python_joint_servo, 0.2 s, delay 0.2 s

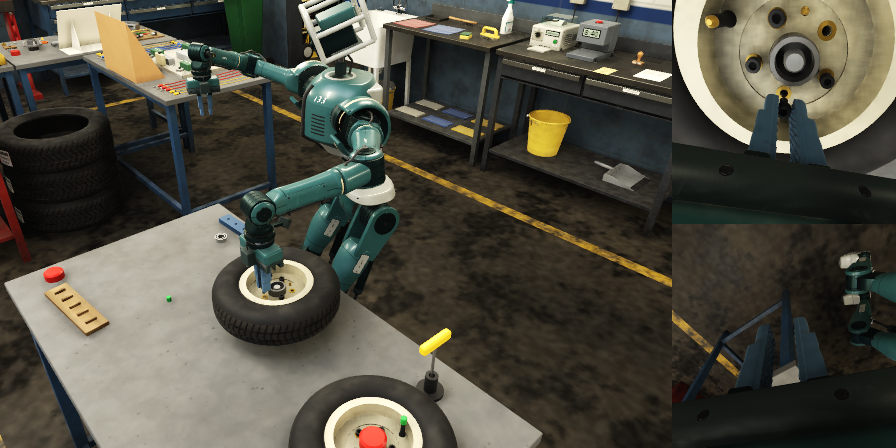R joints 94 64 -71 106 -82 110 135, 419 -322 243, 0 1 -100, -100 3 0, 20. L joints 106 70 -112 62 -82 87 8, 460 586 131, 0 0 -100, -31 95 0, 12. Torso joints 410. Base. Camera 680 1579 922, -32 -79 -53, -93 37 1
right.servo_j([1.640, 1.123, -1.248, 1.844, -1.427, 1.924, 2.351])
right.gripper.move(0.020)
left.servo_j([1.858, 1.228, -1.956, 1.074, -1.429, 1.519, 0.144])
left.gripper.move(0.012)
torso.move(0.410)
base.move(0.000, 0.000, 0.000)

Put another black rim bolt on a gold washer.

left.servo_j([1.843, 1.229, -1.957, 1.077, -1.426, 1.501, 0.144])
left.gripper.move(0.000)
